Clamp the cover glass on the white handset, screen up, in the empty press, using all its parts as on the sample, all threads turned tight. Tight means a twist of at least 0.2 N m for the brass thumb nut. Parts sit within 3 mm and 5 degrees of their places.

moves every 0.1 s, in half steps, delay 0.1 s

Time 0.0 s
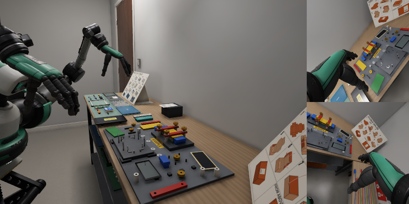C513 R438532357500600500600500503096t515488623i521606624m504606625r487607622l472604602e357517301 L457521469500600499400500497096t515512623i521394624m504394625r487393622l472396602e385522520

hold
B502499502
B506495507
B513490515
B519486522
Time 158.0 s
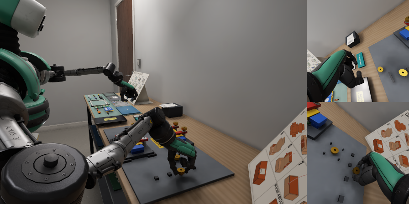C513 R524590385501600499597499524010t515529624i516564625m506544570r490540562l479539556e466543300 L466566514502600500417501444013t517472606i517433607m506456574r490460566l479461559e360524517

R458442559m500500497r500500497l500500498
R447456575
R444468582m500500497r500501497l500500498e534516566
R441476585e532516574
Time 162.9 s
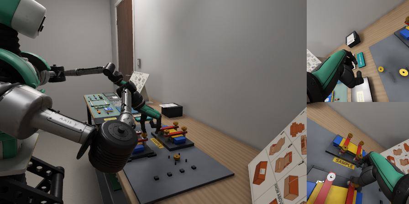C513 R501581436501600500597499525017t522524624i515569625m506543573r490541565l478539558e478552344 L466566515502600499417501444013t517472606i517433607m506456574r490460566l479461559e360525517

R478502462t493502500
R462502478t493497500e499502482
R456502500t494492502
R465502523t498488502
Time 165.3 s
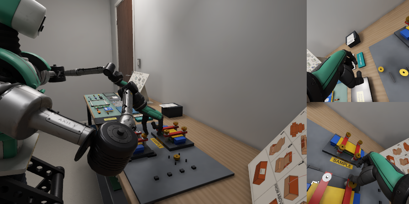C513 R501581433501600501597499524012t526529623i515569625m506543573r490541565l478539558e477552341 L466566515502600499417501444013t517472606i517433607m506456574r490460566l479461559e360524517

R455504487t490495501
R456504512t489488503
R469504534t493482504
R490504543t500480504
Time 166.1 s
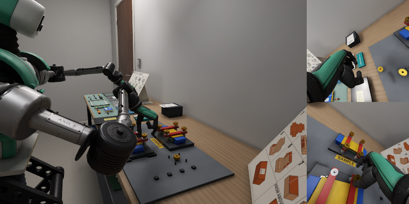C513 R497582438500600500597500525036t511506625i515569625m506543573r490541565l478539558e477552347 L465565514502600500417502444013t517472606i517433607m506456574r490460566l479461559e360524517

R524500463t504519500
R503500457t498522499
R480502461t492520498e500500468
R470502476t487517498
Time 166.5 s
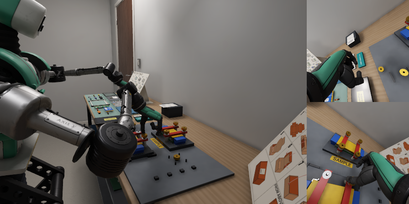C513 R499582433500600501597499525022t535519624i515569625m506543573r490541565l478539558e477552341 L465566515502600499417501444013t517472606i517433607m506456574r490460566l479461559e360524517

R467502496t483509499
R473502505t481501500
R480502498t481496501
R490502492t482495501
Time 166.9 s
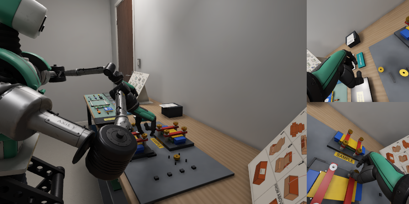C513 R493582433501600501597499524009t526532623i515569625m506543573r490541565l478539558e477553343 L466566514502600499417501444013t517472606i517433607m506456574r490460566l479461559e360525517

R499502494t480498499
Rt484499498
Rt498497500
Rt508496502m500500501l501500501
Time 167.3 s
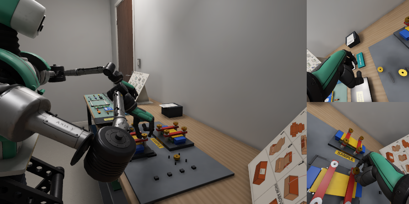C513 R492583432501600500597499525013t504528622i515569625m506543573r490541565l478539558e477554342 L466566514502600500417501444013t517472606i517433607m506456574r490460566l479461559e360525517

Rt510497502r500500501
Rt507498501
R498498501
hold
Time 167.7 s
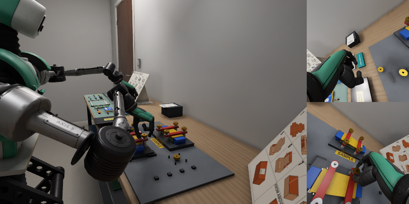C513 R492583432501600500597499525017t514524624i515569625m507543574r490541566l479539559e477554343 L466566514502600500417501444013t517472606i517433607m506456574r490460566l479461559e360525517

hold
hold
R501470497t500498500i500503500
R508444493
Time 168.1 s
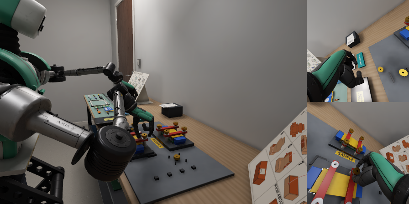C513 R492580432501600500597499525018t515524624i515570625m507543574r490541566l479539559e477553343 L466566514502600500417501444013t517472606i517433607m506456574r490460566l479461559e360525517

R532444479500504500500i500502500
R555464463498508501500
R570494454497510499500e506484459
R576520451499512498500e501490453
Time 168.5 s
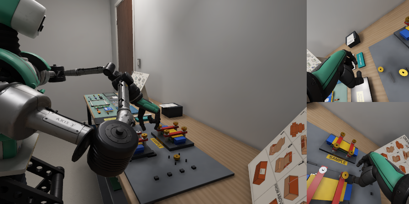C513 R502573426501600499598499520020t515522624i515572625m507543574r490541566l479539559e479549338 L466566514502600500417501444013t517472606i517433607m506456574r490460566l479461559e360525517

R576534451499512498500
R576536451499512498500
R572542453499512498500
R565546457499512498500
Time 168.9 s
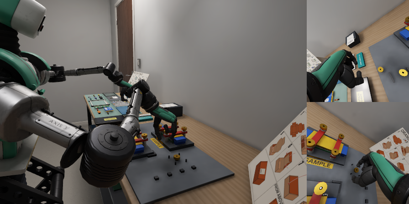C513 R519582414501600498599499510020t515522624i515572625m507543574r490541566l479539559e477549330 L466566514502600500417501444013t517472606i517433607m506456574r490460566l479461559e360524517

R547554470500508500500
R526552485500504500500
R509534492
hold
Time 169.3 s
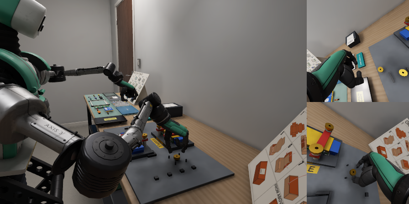C513 R524591411501600498600499508020t515522624i515572625m507543574r490541566l479539559e476552327 L466566514502600500417501444013t517472606i517433607m506456574r490460566l479461559e360525517

hold
R498500501
hold
hold
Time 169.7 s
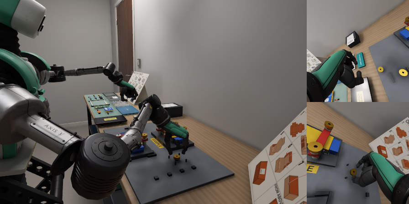C513 R524591411501600498600499508020t515522624i515572625m507543574r490541566l479539559e476552327 L466566514502600500417501444013t517472606i517433607m506456574r490460566l479461559e360524517

R500510500
R500522500500502500500t500502500i500497500
R500526500t500505500i500495500
R500520500
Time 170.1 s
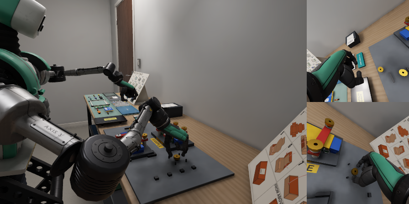C513 R524595411501600498600499507017t515524624i515570625m507543574r490541566l479539559e475553327 L466566514502600500417501444013t517472606i517433607m506456574r490460566l479461559e360525517

R500510500t500504500i500495500
Rt500503500i500495500
R500500500t500503500i500495500
Rt500501500i500497499
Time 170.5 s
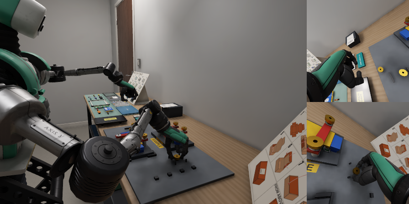C513 R524596411501600498600499507012t515527624i515565626m507543574r490541566l479539559e475554328 L466566514502600500417501444013t517472606i517433607m506456574r490460566l479461559e360524517

Rt501506499i501494498m500500499r500500498l500500499
Rt501511497i501490497m500500497r500500497l500500497
hold
Rt501512497i502489497m500500497r500500497l501500497
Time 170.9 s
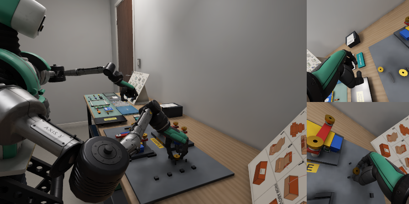C513 R524596411501600498600499507011t515528624i515565625m507544571r490540563l479539557e475554328 L466566514502600500417501444013t517472606i517433607m506456574r490460566l479461559e360525517

Rm500500497r500500497
Rm500500497l501501498 Lt500503504i500496506m499500504
Rm500500497r500500497l500500498 Lt500513514i500484516m499498521
Lt500525518i503471517m498477542
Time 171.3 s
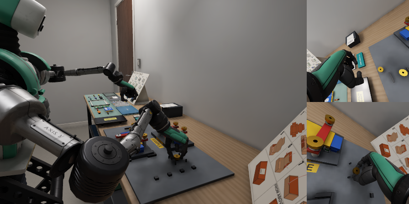C513 R524596411501600498600499507011t515528624i516565625m507544568r491540560l479540554e475554328 L466566514502600500417501444019t518476612i517427616m506457581r490460566l479461559e360525517

Rm500500497r499500497l500500498 Lt499530513i506469509m500445545
Lt500526503i505482501m501447528
Rm500500497r500501498l500501498 Lt498514498i504493499m502464508
Lt498508498i502496499m501483499
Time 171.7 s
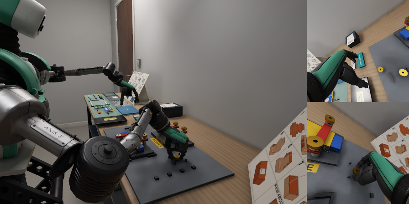C513 R524596411501600498600499507011t515528624i516565625m507544565r490540558l479540552e475554328 L466566514502600500417501444094t517509624i522397625m506402626r490460566l479461559e360525517

hold
Rm500501499r499501499l500501499 Lm500495500
hold
R500494500 Lt500497501i500503501m500504500
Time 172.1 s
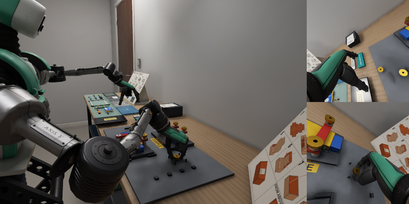C513 R524596411501600498600499507011t515528624i516565625m507545563r490542556l478541551e475554327 L466566514502600500417501444096t515513623i524394624m506393625r490460566l479461559e360525517

R497470499r500502499e508484498 Lt500492501i500508501m500510500
R489442502 Lt500489501i500511501m500512500
R468428505 Lt500488500i500512500m500512500
R443432513 Lt500488500i500511500m500512500
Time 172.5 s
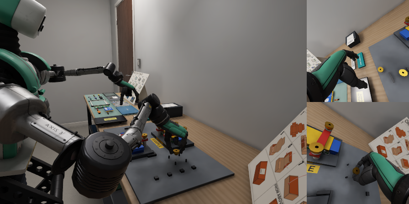C513 R522586411502600498600499507011t515528624i516565625m507545563r490543556l478541551e476550327 L466566514502600500417501444080t515501624i524406625m506406625r490460566l479461559e360525517

R421450516 Lt500487500i500512500m500512500
R409470519 Lt500486500i500512500m500512500
R404482522e501508522 Lt500487500i500512500m500512500
R402488523e501508530 Lt500489500i500511500m500510500
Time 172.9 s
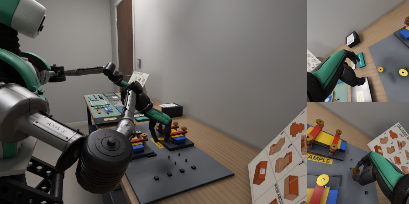C513 R504578415502600499600498507011t515528624i516565625m507545563r490543556l478541551e477551331 L466566514502600500417501444049t515485624i524421625m506421625r490460566l479461559e360525517

R401488521 Lt500498500i500505500m500505500
R399488522499498503500e501510541 Lt500498500i500504500m500503500
R398490523e520470542 Lt500501500i500501500m500501500
R404494522e534428543 Lt500496499i500503499m500503499r500500499l500500499
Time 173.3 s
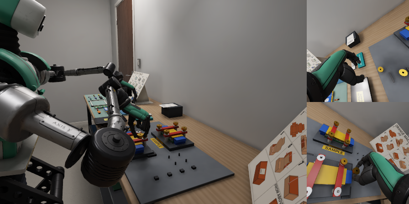C513 R483576420501600499600499508011t515528624i516565625m507545563r490543556l478541551e478550339 L466566514502600500417501444038t515481624i524428625m506427625r490460566l479461559e360525517

R423506515e527434538 Lt500499500i500501500m500501500r500500501l500499500
R443518510e511464531 Lt500498500i500501500m500501500l500499500
R468516505e504488519 Lt500496500i500502500m500502500r500500498l500500499
Lt500499500i501500500m501500500r499500500l500501500
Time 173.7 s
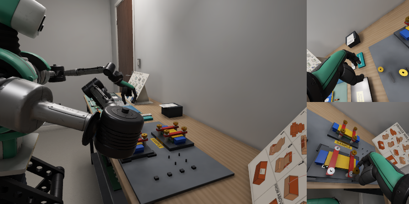C513 R471578423502600499600498507011t515528624i516564625m507545563r490543556l478541551e482541345 L466566514502600500417501444034t515478624i524429625m506429625r491460566l479460559e360524517

Li500499500m500499500
Lr500500501l500500501
R500500500t503511497i501489497
R500502500502500499500e501494497
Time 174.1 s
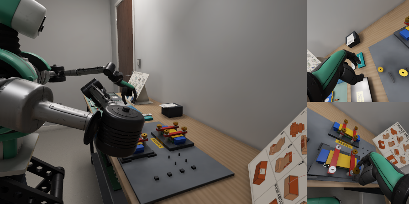C513 R471578423501600499600499508011t515528624i516565625m507545563r490543556l478541551e482541345 L466566514502600500417501444034t515478624i524429625m506428625r490460566l479461560e360525517

R499506498e502488496
R499508498502500499500e502486496
R499510498e503488498
R500508500t500511497e504488500
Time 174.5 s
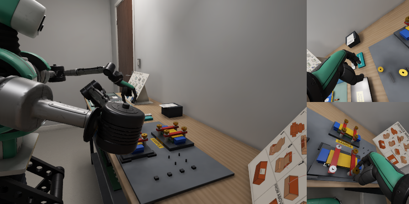C513 R470580423502600500600498508011t517529624i516565625m507545563r490543556l478541551e482538345 L466566514502600500417501444035t515478624i524429625m506428625r490460566l479461560e360524517

R500508500t500508498i501491498e504488500
Rt500503499i500497499e503484501
R500502500t500499500i500501500
Rt501499500e503490501
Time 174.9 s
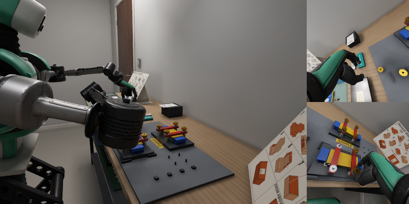C513 R470581423502600500600498508013t516527624i515566625m507545563r490543556l478541551e483536345 L466565514502600500417501444035t515478624i524429625m506428625r490460566l479461560e360524517

Rt501498500i501502500
Ri500502500
Rt500498500i500502500
R501500502m500499503r500499502l500499501
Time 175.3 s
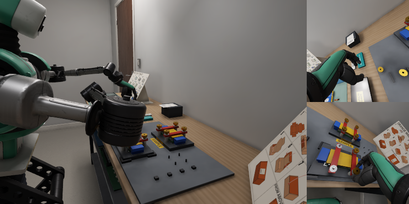C513 R471581423502600500600498508016t517525624i516568625m507545563r490543556l478541551e483535345 L466566514502600500417501444035t515478624i524429625m506428625r490460566l479461560e360525517

R514498515t499499500i500501500m500500506r500496504l501498505e503484510
R528496528t498500500m500500506r500499505l500499504e506468515
R541496522t498500500m500500506r500499503l500499503e505472501
R547498505m500500502r500500502l500500502e503484485
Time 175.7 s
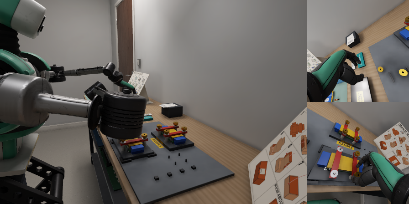C513 R475581427502600500600498508022t517519625i516569626m507544570r490541560l478540555e484531347 L465566514502600500417501444035t515478624i524429625m506428625r490460566l479461560e360525517

R541498483t498506500m500500502r500500502
R526500466t496507499m500500501r500500502l501500502
R499500459t494505499r500500502
R476502463t494501499r500500502
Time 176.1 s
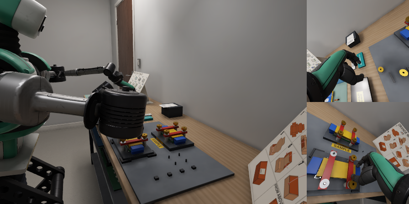C513 R481581422502600500600498507013t516529624i516569626m507544572r490541563l479539557e484530340 L466566514502600499417501444035t515478624i524429625m506428625r490460566l479461560e360525517

R461500481t496498500l500500501
R457502502t498495501
R465502523t500493502e503490540
R482500536t503492502e502474547
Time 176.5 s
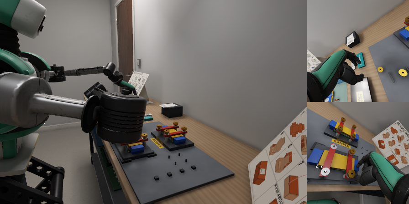C513 R473581421502600500600498508013t508528623i516569626m507544572r490541564l478539558e484530342 L466566514502600500417501444035t515478624i524429625m506428625r490460566l479461560e360525517

R507498540t507494502e502478536
R528498532t509499501e500488516
R542502512t509505500
R545500490t505509499
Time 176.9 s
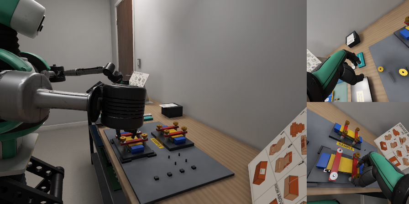C513 R478581427502600500600498508025t519516626i516569626m507544572r490541564l478539558e485527346 L465566515502600499417501444035t515478624i524429625m506428625r490460566l479461560e360524517

R528500469t501511498
R508500458t497510498
R483500463t494504499
R464502475t492499500
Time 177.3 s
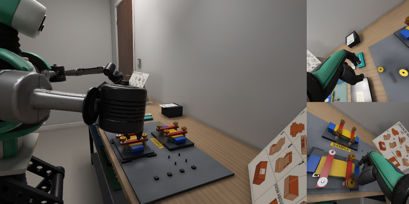C513 R480581421502600500600498507009t521532623i516569626m507544572r490541564l478539558e485527339 L466566514502600500417501444035t515478624i524429625m506428625r490460566l479461560e360524517

R457502497t493495501
R457504518t495490502e502502536
R476502535t500487503
R497500543t505486503
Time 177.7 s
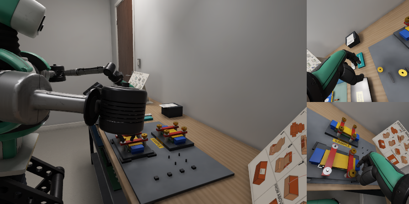C513 R473581422502600500600498508016t506526623i516569626m507544572r490541564l478539558e485527344 L466565514502600500417501444035t515478624i524429625m506428625r490460566l479461560e360525517

R523498535t510494502
R541500518t511501501
R543500494t508507500
R536500474t503511500
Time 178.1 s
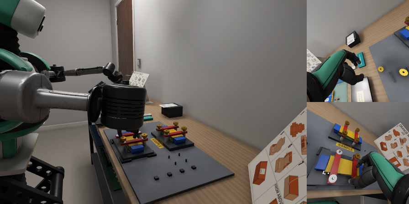C513 R478581427502600500600498508027t520514625i516569626m507544572r490541564l478539558e485527345 L465566515502600499417501444035t515478624i524429625m506428625r490460566l479461560e360525517

R513500462t498512499
R489502458t495509499
R467502471t493502500e501496486
R454504490t491496501
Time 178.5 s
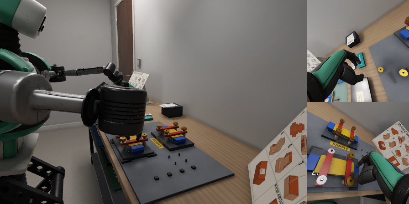C513 R479581420502600500600498507005t522536622i516569626m507544572r490541564l478539558e485527339 L466566514502600500417501444035t515478624i524429625m506428625r490460566l479461560e360525517

R457502514t491489502
R468504533t494483503
R491502540t500479504
R510502541t505479504
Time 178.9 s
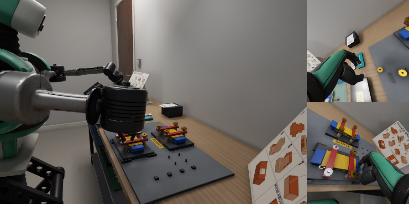C513 R474581423502600499600498507011t499530621i516569626m507544572r490541564l478539558e485527345 L466565513502600500417501444035t515478624i524429625m506428625r490460566l479461560e360525517

R528502528t513485504
R542500508t517499503
R538500482502502499500t519510502
R525500467t515520500
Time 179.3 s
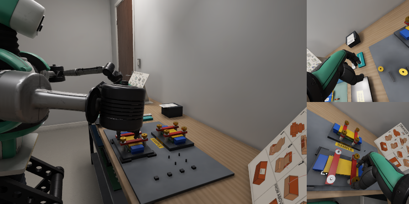C513 R479581425502600500600499508042t517499625i516569626m507544572r490541564l478539558e485527343 L465566515502600499417502444035t515478624i524429625m506428625r490460566l479461560e360525517

R503502461t506527499e500494468
R484502468t498532498
R472502484t493533497
R471502503t489531496
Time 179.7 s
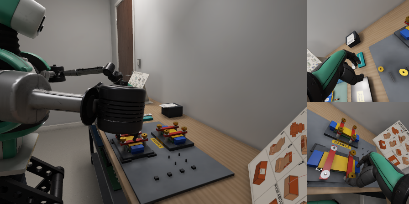C513 R475581420502600500600498508027t529514625i516569626m507544572r490541564l478539558e485527340 L465566514502600499417501444035t515478624i524429625m506428625r490460566l479461560e360525517

R484502523t491527495
R502500536t492522495
R525498534t494519496
R543498521t495516496
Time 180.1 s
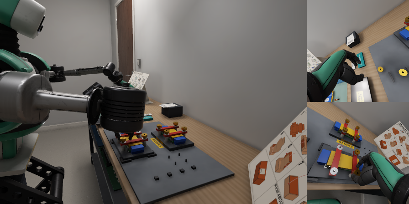C513 R475581427502600500600498507005t519537622i516569626m507544572r490541564l478539558e485528347 L465566514502600500417501444035t515478624i524429625m506428625r490460566l479461560e360525517

R546500499t493509497
R538500478t497493502m499500501e501488467
R517498465t500485504m499500502r500499501l501500501
R494498462t501485504
